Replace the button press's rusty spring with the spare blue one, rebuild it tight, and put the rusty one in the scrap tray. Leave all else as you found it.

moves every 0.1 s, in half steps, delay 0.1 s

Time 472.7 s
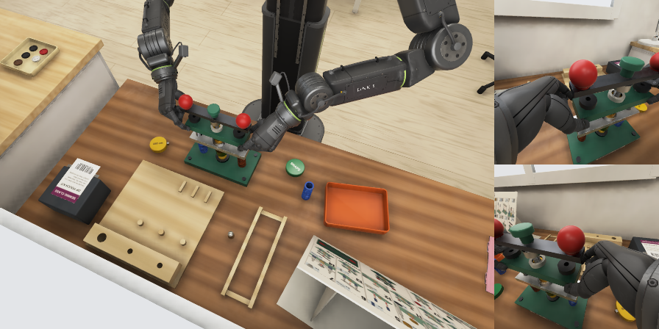C561 R457660372561574472459500409022t511515605i512563605m505536554r492534549l482534544e431635481 L492660357439575527541500591022t512485605i512437605m505464555r492467550l482467545e600621388

hold
Lm500499499r500499499l500499499
hold
L505494503500500500500
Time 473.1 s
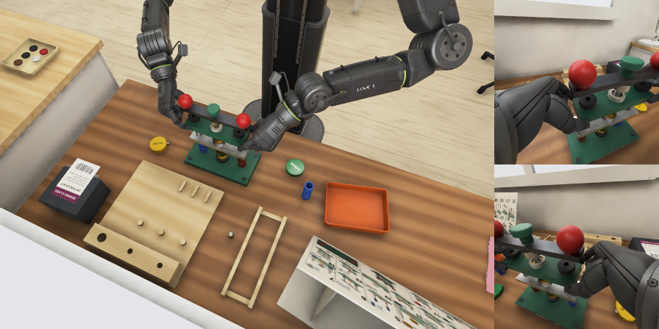C561 R457659372562574472459500409022t511515605i512563605m505537553r492535548l482535543e430635481 L492660357439575527542500591023t512485605i512437605m505462553r492466548l482466543e600620388

hold
Lr500499499l500499500
R499486504 L502488501
R499476504 L502476501
R499464504 L502464501
R499456504 L505454503
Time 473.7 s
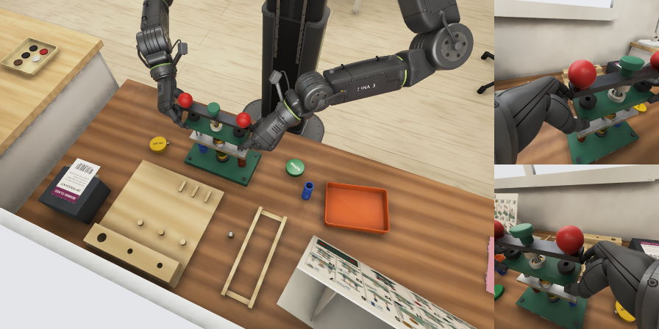C561 R457657372561574472459500409022t511515605i512563605m505537553r492535548l482535543e430635480 L492659356439575528542500591023t512485605i512437605m505462553r492465547l482465543e600620388

R500450506 L506446505
R500450508498500501500 L506446507
R502456520 L508452519
R504466541 L511464536
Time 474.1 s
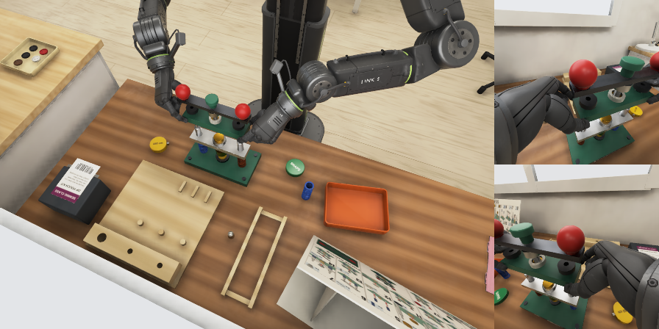C561 R457651373561574472459500409022t511515605i512563605m505537553r492535548l482535543e429634480 L492651357439575527541500591023t512485605i512437605m505462553r492465547l482465543e602618386

R509476564 L514478561
R511486586 L516486583
R513496600 L519494599e524514539
R515506608 L519506607e522518546
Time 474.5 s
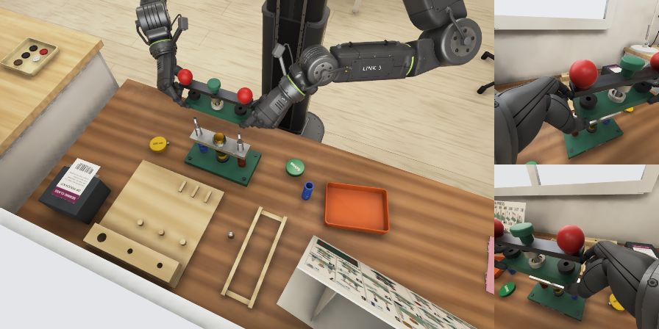C561 R459648382561574472458499409022t512515605i512563605m505537553r492535548l482535543e428633487 L493648367439575527541500591023t512485605i512437605m505462553r492465547l482465543e604619389

R513528600 L519528599e520522553
R512554584 L516554581e515528556
R507578558 L513578557e508528554
R504596534 L510596533e499526546
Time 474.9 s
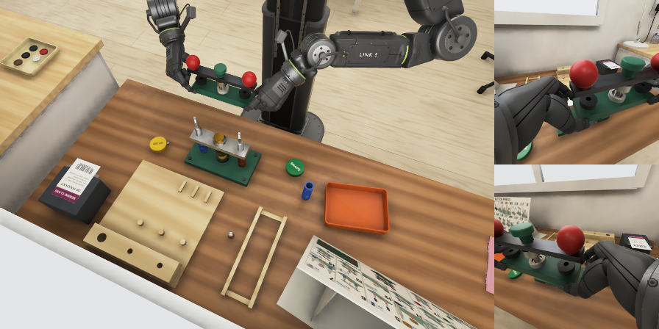C561 R461654398561574471458499409022t512515605i512563605m505537553r492535548l482535543e429629504 L496654382439575527541501591023t512485605i512437605m505462553r492465547l482465543e608623398

R501604516 L507606517e491526540
R500608508 L506608507e485526536
R500606506 L506604505e480528531
R500600506 L506598505e477526528
